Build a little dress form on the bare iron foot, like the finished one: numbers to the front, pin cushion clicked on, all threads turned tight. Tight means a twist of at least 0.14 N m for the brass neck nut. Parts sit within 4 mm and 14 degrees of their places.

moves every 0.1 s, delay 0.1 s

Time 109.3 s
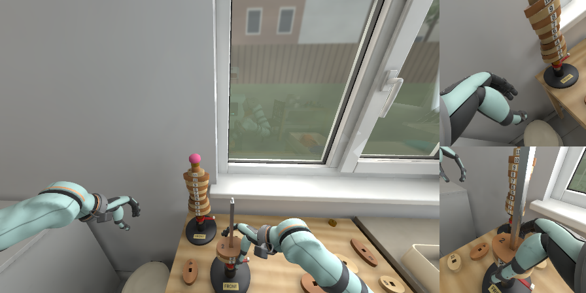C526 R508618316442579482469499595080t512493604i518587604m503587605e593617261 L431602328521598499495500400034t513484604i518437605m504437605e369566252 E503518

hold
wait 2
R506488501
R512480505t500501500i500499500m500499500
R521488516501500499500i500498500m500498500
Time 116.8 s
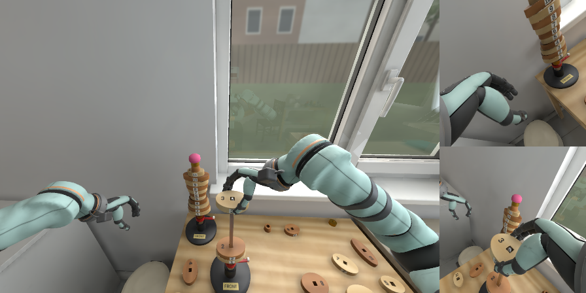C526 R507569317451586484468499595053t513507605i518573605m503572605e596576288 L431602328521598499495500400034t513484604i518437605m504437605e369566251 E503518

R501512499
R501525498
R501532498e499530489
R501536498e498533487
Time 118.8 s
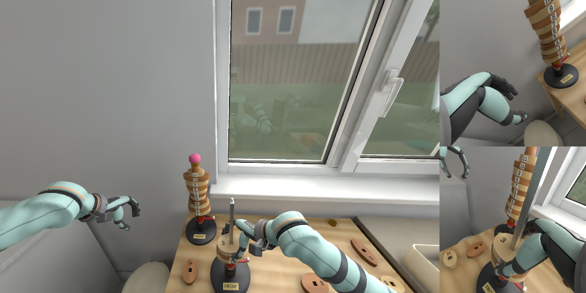C526 R507613315451586485468499595065t511502605i518581605m503579606e595611268 L431602328521598499495500400034t513484604i518437605m504437605e369566252 E503518

Ri499502500m501505499
Rm500500499
Rm500498500
Ri500499500
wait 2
R507486501500500499500 L513509498500508498500t500505500i500495500m500495500
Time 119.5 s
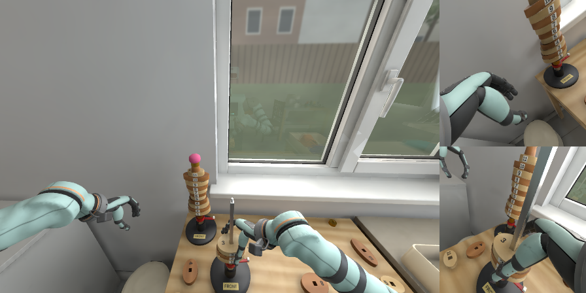C526 R507613316451586484468499595077t512495605i518584605m504584605e595610268 L431602328521598499495500400034t513484604i518437605m504437605e369566252 E503518

R516476505501500498500 L526520497500517496500t500511500i500489500m500489500
R531482512502497494500 L531526497499522495500t500516500i500485500m500485500
R545490517503495490500 L533528496498526494500t500513500i500488500m500487500
R553491513505494487500e528477493 L533528496497528493500i500493500
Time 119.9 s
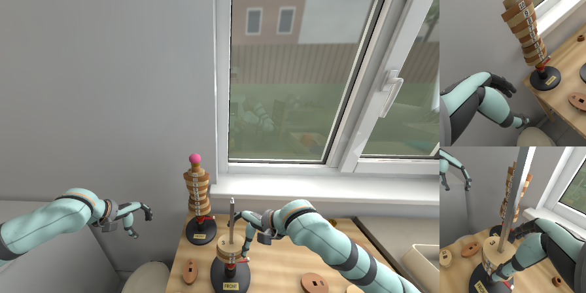C526 R515607319455588485466499594077t512495605i518584605m504584605e600604271 L440610327525597493474500403053t513493605i518428605m504428606e372576255 E503518

R557489506506493486500e529477488 L532527497497528493500
R558490500505493486500e531478482 L529526497497528494500
R557492497504495488500e529482477 L528526496496528495500
R547495497503497493500 L528527494495528495500
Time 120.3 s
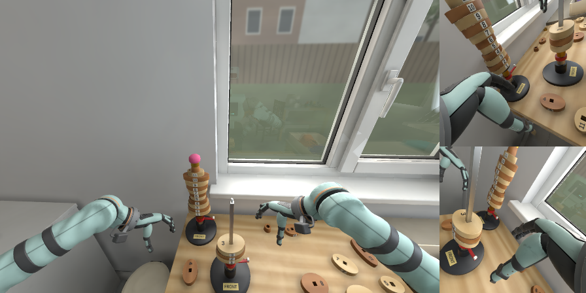C526 R539604322475596489457499590077t512495605i518584605m504584605e613594265 L454623326528593476436500423068t513501605i518421605m504420605e380590262 E503518

R535498497 L528529493495528496500
R519500498 L528531492495527497500
R506500499 L528532490495526497500
L524529489495522498500
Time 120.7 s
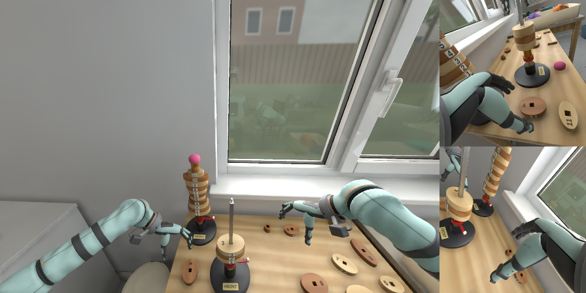C526 R555603322481598491454500589077t512495605i518584605m504584605e621590256 L466637323520589458410500457068t513501605i518421605m504420605e393600273 E503518

L518523490497516499500
L510512493499508500500
hold
L499498499500500500500
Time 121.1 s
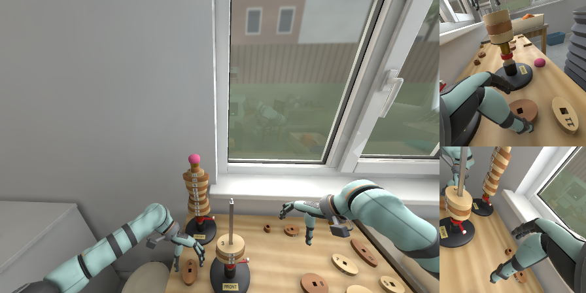C526 R555603322481598491455500589077t512495605i518584605m504584605e621590256 L474647318510586450402500480068t513501605i518421605m504420605e404604279 E503518

hold
hold
L500499500
hold
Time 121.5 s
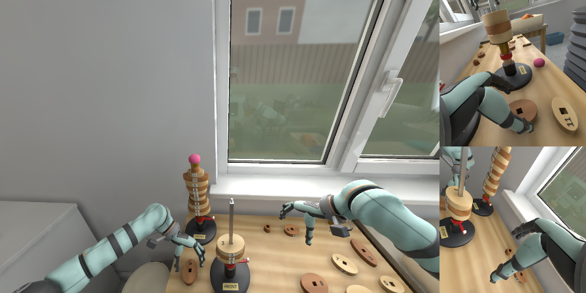C526 R555603322481598491455500589077t512495605i518584605m504584605e621590256 L474647319510586449402500481068t513501605i518421605m504420605e404604279 E503518

hold
R499498499
hold
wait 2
L499503498500501500500t500498500i500501500m500501500
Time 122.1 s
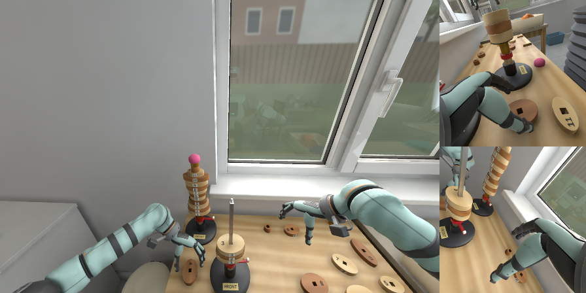C526 R555603322481598491455500589077t512495605i518584605m504584605e621590256 L474647319510586449402500480068t513501605i518421605m504420605e404604279 E503518

L498509498t500493501i500504501m500502500
L499512499t500499500i500501500m500501500
L499512499t500494500i500504500m500502500
L500509499t500501500i500499500m500502500
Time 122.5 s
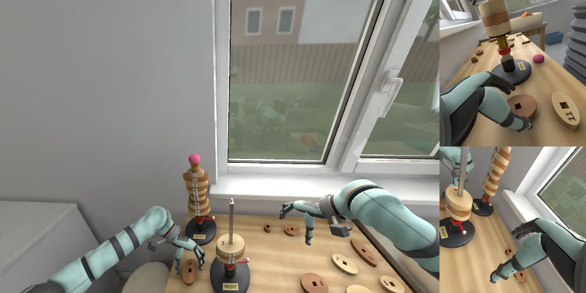C526 R555603322481598491455500589077t512495605i518584605m504584605e621590256 L473652319510586449402500481063t513497605i518423606m504421605e406606279 E503518

L500505499t500498500i500503500m500505500
Lt500495500i500504500m500503500
Lt500500499i500500499
Lt500498500i500503500m500504500
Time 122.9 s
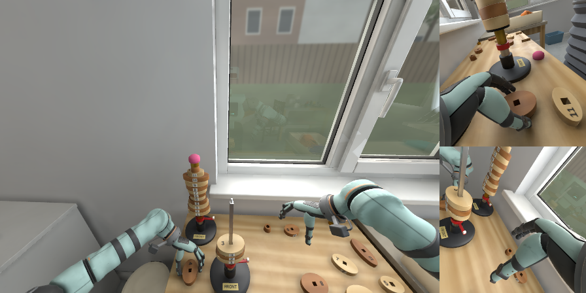C526 R555603322481598491455500589077t512495605i518584605m504584605e621590256 L473654319510586449402500481055t513494605i518426606m504425605e407607278 E503518

L500499499t500497500i500504500m500505500
Lm500505500
Lt500496500i500504500m500505500
L499499499t500501500i500504500m500505500
Li500504500m500500499
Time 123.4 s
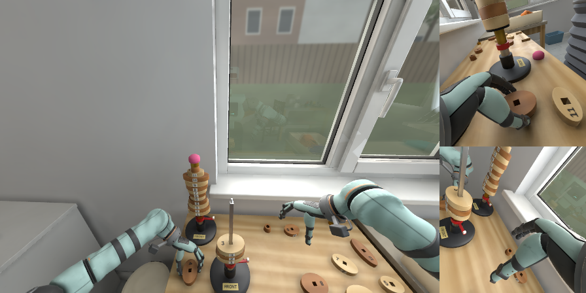C526 R555603322481598491455500589077t512495605i518584605m504584605e621590256 L473654319510586449402500481049t513492605i518430606m504430606e407607278 E503518

Lt500498500i500501500m500501500
Lt500488499i500504499m500503499
Lt501479498i500509499m500506499
Lt501478497i500512499m500507499
Lt501478496i499514498m500510498
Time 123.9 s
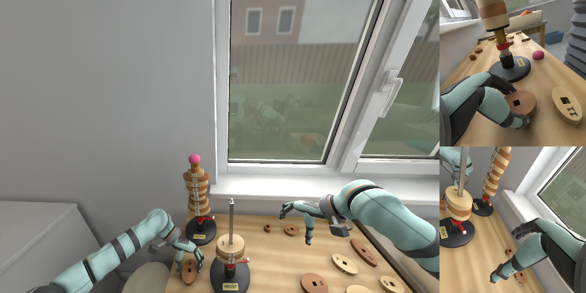C526 R555603322481598491455500589077t512495605i518584605m504584605e621590256 L473654319510586449402500481046t513490605i518432605m504431605e407607278 E503518

hold
hold
hold
hold
L498499499
